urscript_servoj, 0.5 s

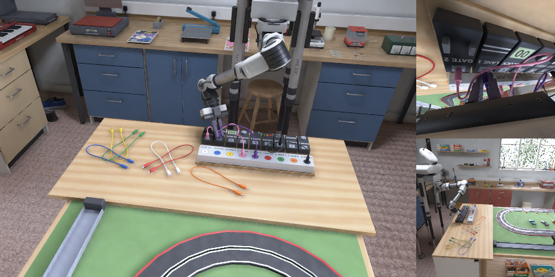R joints -8 104 123 129 117 93 22, 595 -174 66, 54 36 -76, -53 85 1, 12. Torso joints 675. Base. Camera 1771 -43 890, -80 -12 -58, -17 99 2
servoj([-0.1311, 1.8178, 2.1493, 2.2587, 2.0400, 1.6233, 0.3910])
rq_move(228)
set_torso([0.675])
set_base([0.000, 0.000, 0.0000])

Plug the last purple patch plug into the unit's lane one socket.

servoj([-0.1169, 1.7854, 2.1861, 2.2365, 2.0768, 1.6110, 0.3775])
rq_move(255)
set_base([0.000, 0.000, -0.0001])
